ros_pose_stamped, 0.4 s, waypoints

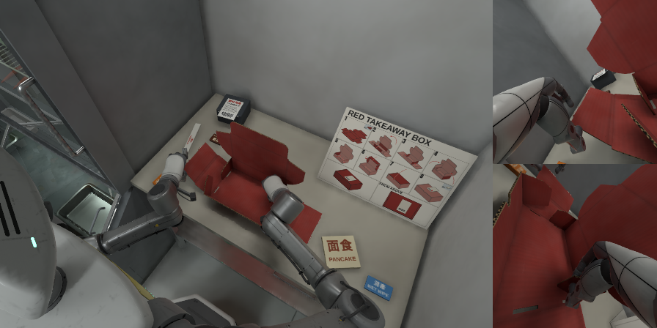R 637 -72 833, 30 1 -96, 54 83 17, 0, tips 17 33 121, 21 47 120, 7 50 67, -11 47 60. L 545 251 892, 48 26 -84, -74 -40 -54, 27, tips 15 -21 122, 17 -81 123, 7 -47 80, -11 -43 72. Base. Camera 119 -300 1827, 48 32 -82, 53 -85 -2
right_pose: {position: {x: 0.6368, y: -0.0718, z: 0.8327}, orientation: {x: 0.291, y: 0.945, z: 0.048, w: 0.141}}
right_gripper: {position: 0.0000}
right_thumb: {thumb_x: 0.0169, thumb_y: 0.0330, thumb_z: 0.1207}
right_index: {index_x: 0.0214, index_y: 0.0469, index_z: 0.1196}
right_middle: {middle_x: 0.0071, middle_y: 0.0495, middle_z: 0.0666}
right_ring: {ring_x: -0.0108, ring_y: 0.0470, ring_z: 0.0603}
left_pose: {position: {x: 0.5451, y: 0.2513, z: 0.8923}, orientation: {x: -0.824, y: 0.492, z: -0.145, w: 0.242}}
left_gripper: {position: 0.0269}
left_thumb: {thumb_x: 0.0149, thumb_y: -0.0211, thumb_z: 0.1215}
left_index: {index_x: 0.0166, index_y: -0.0813, index_z: 0.1232}
left_middle: {middle_x: 0.0068, middle_y: -0.0471, middle_z: 0.0805}
left_ring: {ring_x: -0.0112, ring_y: -0.0435, ring_z: 0.0716}
base: {forward: 0.0000, left: 0.0000, turn_left: 0.000}

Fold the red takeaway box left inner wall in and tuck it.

right_pose: {position: {x: 0.6355, y: -0.0724, z: 0.8188}, orientation: {x: 0.293, y: 0.945, z: 0.051, w: 0.139}}
right_thumb: {thumb_x: 0.0189, thumb_y: 0.0566, thumb_z: 0.1121}
right_index: {index_x: 0.0253, index_y: 0.0290, index_z: 0.1056}
right_middle: {middle_x: 0.0071, middle_y: 0.0485, middle_z: 0.0678}
right_ring: {ring_x: -0.0108, ring_y: 0.0463, ring_z: 0.0604}
left_pose: {position: {x: 0.5499, y: 0.2160, z: 0.9202}, orientation: {x: -0.826, y: 0.488, z: -0.144, w: 0.242}}
left_gripper: {position: 0.0258}
left_thumb: {thumb_x: 0.0158, thumb_y: -0.0227, thumb_z: 0.1214}
left_index: {index_x: 0.0166, index_y: -0.0814, index_z: 0.1233}
left_middle: {middle_x: 0.0068, middle_y: -0.0471, middle_z: 0.0808}
left_ring: {ring_x: -0.0112, ring_y: -0.0428, ring_z: 0.0711}
